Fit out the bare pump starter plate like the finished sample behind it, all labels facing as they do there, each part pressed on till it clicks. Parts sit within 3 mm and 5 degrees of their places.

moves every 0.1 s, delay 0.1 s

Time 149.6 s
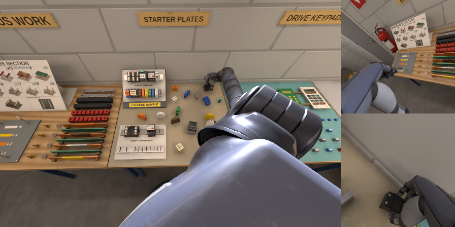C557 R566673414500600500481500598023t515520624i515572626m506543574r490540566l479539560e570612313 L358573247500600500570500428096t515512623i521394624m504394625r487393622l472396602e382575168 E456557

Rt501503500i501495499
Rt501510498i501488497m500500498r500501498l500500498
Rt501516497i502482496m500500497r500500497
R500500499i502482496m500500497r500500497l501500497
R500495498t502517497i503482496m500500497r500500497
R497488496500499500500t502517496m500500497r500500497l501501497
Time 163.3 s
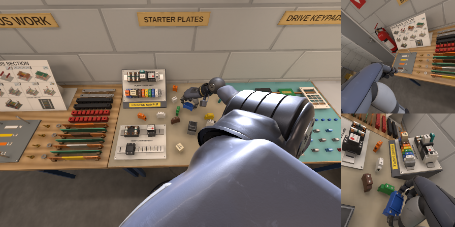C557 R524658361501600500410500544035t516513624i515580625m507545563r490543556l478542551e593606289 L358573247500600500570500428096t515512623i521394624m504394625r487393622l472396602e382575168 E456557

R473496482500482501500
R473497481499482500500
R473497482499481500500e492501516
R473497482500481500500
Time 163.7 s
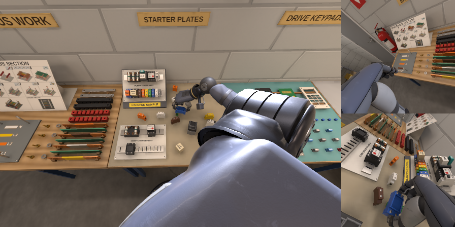C557 R513656354501600500402501518035t516513624i515580625m507545563r490543556l478542551e592605295 L358573247500600500570500428096t515512623i521394624m504394625r487393622l472396602e382576168 E456557

R472496482500482500500
R472496481500481500500
R473497482500481501500
R473497482500482501500
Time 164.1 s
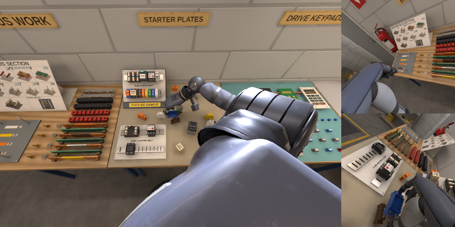C557 R501655346501600500400501490035t516513624i515580625m507545563r490543556l478542551e587606302 L358573247500600500570500428096t515512623i521394624m504394625r487393622l472396602e382576168 E456557

R473497482499482500500
R473496482499481500500
R473497482500481500500
R472497481500482501500
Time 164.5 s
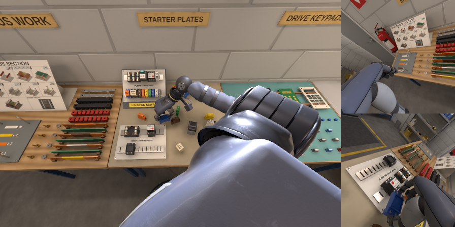C557 R489654338500600500407501463035t516513624i515580625m507545563r490543556l478542551e580608310 L358573247500600500570500428096t515512623i521394624m504394625r487393622l472396602e382576168 E456557

R472497481500482501500
R473496482499481500500e469510511
R473496482500481500500
R472497482500481500500
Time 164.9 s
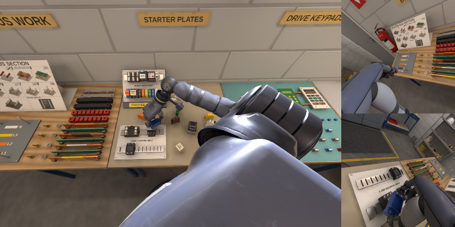C557 R477653330500600500420500439035t516513624i515580625m507545563r490543556l478542551e568611316 L358573247500600500570500428096t515512623i521394624m504394625r487393622l472396602e382575168 E456557

R473497481500482500500
R473496481499482500500
R473496481500481500500
R473497482500481500500
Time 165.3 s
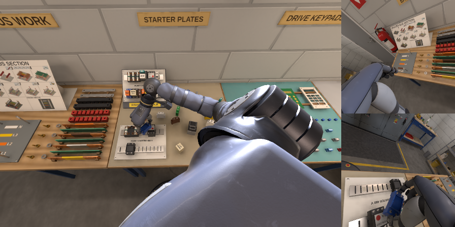C557 R466651322500600500440500420035t516513624i515580625m507545563r490543556l478542551e553614320 L358573247500600500570500428096t515512623i521394624m504394625r487393622l472396602e382576168 E456557

R473497482500482500500
R473497482499482500500
R473499482500481500500
R473501482500481501500
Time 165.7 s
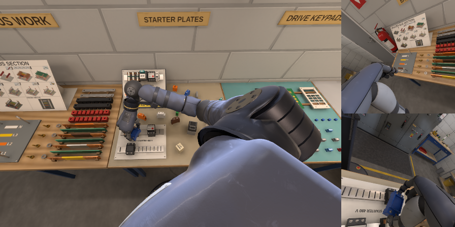C557 R454650315501600500464500407035t516513624i515580625m507545563r490543556l478542551e537614322 L358573247500600500570500428096t515512623i521394624m504394625r487393622l472396602e382576168 E456557

R473504481500482501500
R473509482500482500500
R475517483500483500500
R479524486500486500500
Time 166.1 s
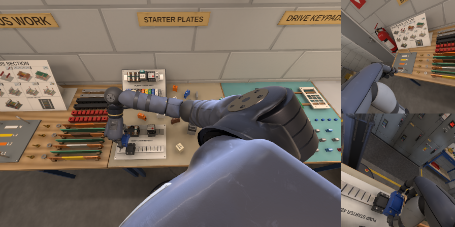C557 R443653307500600500491500400035t516513624i515580625m507545563r490543556l478542551e520612321 L358573247500600500570500428096t515512623i521394624m504394625r487393622l472396602e382576168 E456557

R487525490500491500500
R494521496500495501500e491496500
R499512499e498496504
Re500498503
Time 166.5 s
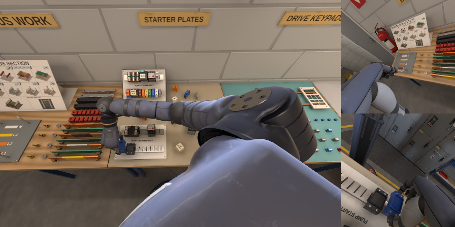C557 R438663304500600500503500400035t516513624i515580625m507545563r490543556l478542551e511611319 L358573247500600500570500428096t515512623i521394624m504394625r487393622l472396602e382576168 E456557

hold
R500500500
R499501499
R498506499500501499500
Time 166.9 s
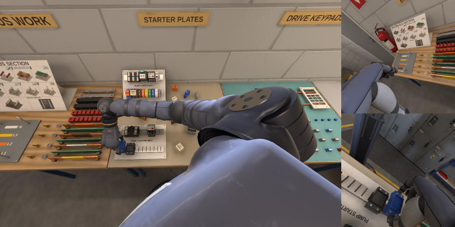C557 R438663304500600500503500400035t516513624i515580625m507545563r490543556l478542551e510611320 L358573247500600500570500428096t515512623i521394624m504394625r487393622l472396602e382576168 E456557

R498511499500501498500
R498514500
R500513500
R500511499
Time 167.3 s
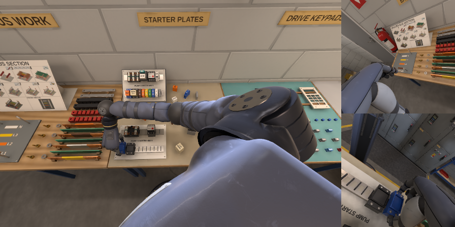C557 R437668303502600500502500400035t516513624i515580625m507545563r490543556l478542551e508611318 L358573247500600500570500428096t515512623i521394624m504394625r487393622l472396602e382576168 E456557

R500510499
R500509500
R501508501
hold
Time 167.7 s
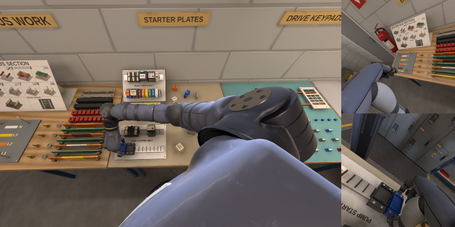C557 R437672303501600500502500400035t516512624i515580625m507545563r490543556l478542551e508611317 L358573247500600500570500428096t515512623i521394624m504394625r487393622l472396602e382576168 E456557

R501504500t502519498i501483498
hold
hold
R501507501t502523496i502479496
R501509501t502534492i503469492
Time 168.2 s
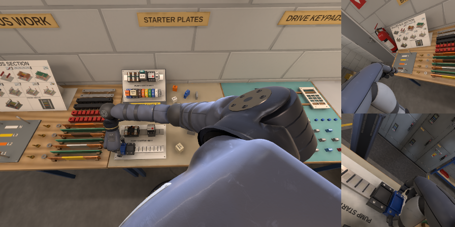C557 R437672303501600500502500400035t516512624i515580625m507545563r490543556l478542551e507611317 L358573247500600500570500428096t515512623i521394624m504394625r487393622l472396602e382576168 E456557

R502513500t503536491i504467491
R502515501i504467491
R502515501t501535491i504467491
R502515501
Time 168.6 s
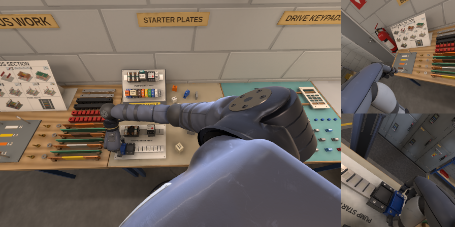C557 R436673304500600500502500400035t516512624i515579625m507545563r490543556l478542551e506611317 L358573247500600500570500428096t515512623i521394624m504394625r487393622l472396602e381576168 E456557

hold
hold
R501506501t500519498i502483498
R500500501t500500501i500499500
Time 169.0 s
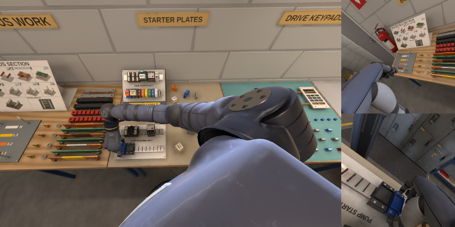C557 R436673304500600500502500400035t516512624i514578624m507545563r490543556l478542551e506612317 L358573247500600500570500428096t515512623i521394624m504394625r487393622l472396602e381576168 E456557

R500499501t500499500i500501500
R500497501t500498500i500502500
R500490500t500497499i500503500
R501481501500501500500t500495500i500505500m500499503r500499502l500499501
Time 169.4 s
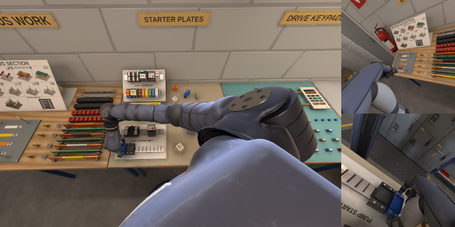C557 R437672303501600500502500400038t516510624i514581625m507545563r490543556l478542551e508612317 L358573247500600500570500428096t515512623i521394624m504394625r487393622l472396602e382575168 E456557

R506468505500503500500t500497500i501505500m500499507r501497503l501498505
R513459511500506500500t499499501m500498507r500499505l500499503
R524462521500510500500m500499507r500499503l501497504
R534472529499514500500t499506501i500494501m500500506r500499507l501499505
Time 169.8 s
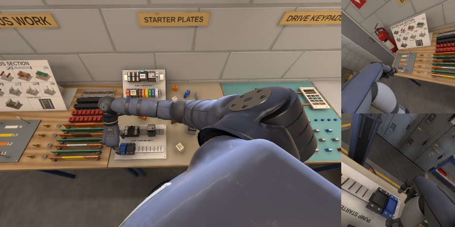C557 R439660305501600500498500400044t516506624i515586625m507544569r490541559l478540555e513611321 L358573247500600500570500428096t515512623i521394624m504394625r487393622l472396602e382576168 E456557

R540485533499517500500t500512500i500486501
R542494535500518499500r500500504
R542500536500518499500t500509500i500488500l500500501
R541502536500518500500t500508500
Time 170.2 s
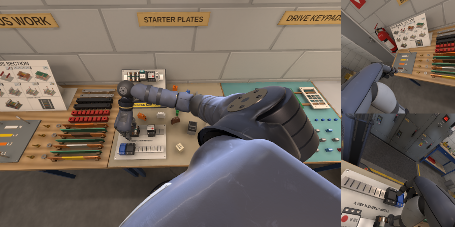C557 R455652319501600500475500403029t515516625i515575626m507543574r490540566l479539559e532610327 L358573247500600500570500428096t515512623i521394624m504394625r487393622l472396602e382576168 E456557

R541503535500518500500t500509500i500493500
R541502535500518500500t500500499i500497500
R542503536500519500500t501507498i502487497m500500499r500500499l500500499
R542503536500519500500t500503500i500498500m499500500r500500501l501500500
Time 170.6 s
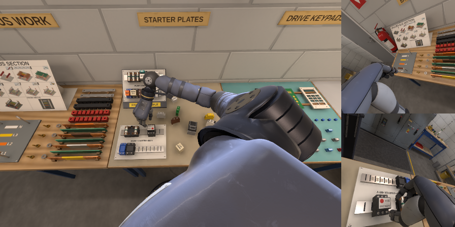C557 R472653334501600499450500413016t515524624i515567626m507543574r490540566l479539560e553607328 L358573247500600500570500428096t515512623i521394624m504394625r487393622l472396602e382576168 E456557

R542503536500518500500t500503501
R541503536500518500500t500501501r500500501
R541503536501518500500t500506499i500494498m500500499r500500499
R541503535501518500500t500502500i500501500m501500500r500500499
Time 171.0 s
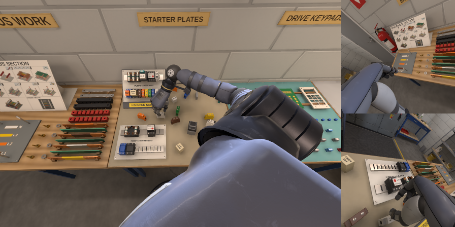C557 R490654349500600499428499430012t515527625i515564626m506544574r490540566l479539560e570601327 L358573247500600500570500428096t515512623i521394624m504394625r487393622l472396602e382576168 E456557

R541502535500518500500
R541503535500518500500
R541503536500518499500
R541503536501518499500m499500500
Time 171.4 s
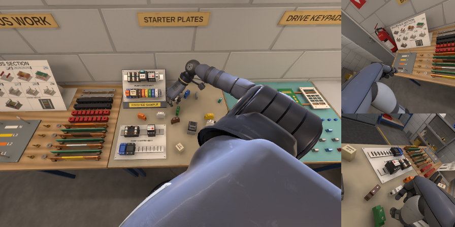C557 R507655364500600499412499452010t515529624i516565626m507544574r490540566l479539560e581595324 L358573247500600500570500428096t515512623i521394624m504394625r487393622l472396602e382576168 E456557

R541502536501518500500
R542503535500518500500
R542505535500518500500
R540508535501518499500
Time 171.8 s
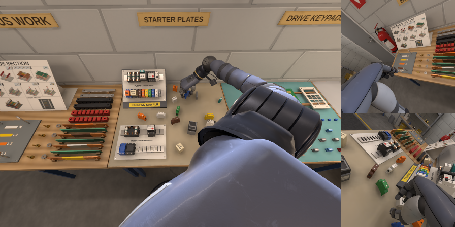C557 R525656380500600499403499477011t515529625i516565626m506544574r490540566l479539560e586591323 L358573247500600500570500428096t515512623i521394624m504394625r487393622l472396602e382576168 E456557

R536513532501516499500
R531517527501514500500
R521520517500509500500
R510518509500505499500
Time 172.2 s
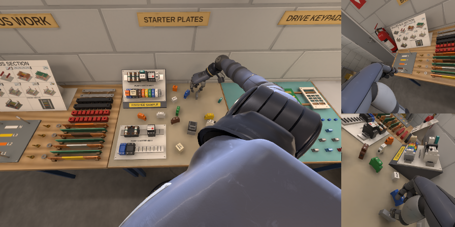C557 R541661393499600500400499501011t515529625i516565626m506544574r490540566l479539560e584592324 L358573247500600500570500428096t515512623i521394624m504394625r487393622l472396602e382576168 E456557

R503512503
hold
R500500500
hold
